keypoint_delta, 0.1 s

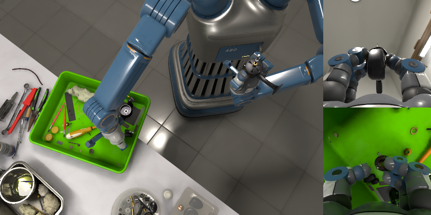R -164 871 176, 2 99 -12, -63 10 77, 20, tips 0 -22 108, 15 21 110, -15 21 109. L 228 589 294, -19 -98 -8, -77 20 -60, 22, tips 0 23 115, 15 -22 117, -15 -22 117. Camera 901, 0 95 31, 100 0 0

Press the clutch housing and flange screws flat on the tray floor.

R497501495491503515509499504t500505500i500495500m500495500 L500500500512496509488502491t500485492i493514492m508513493
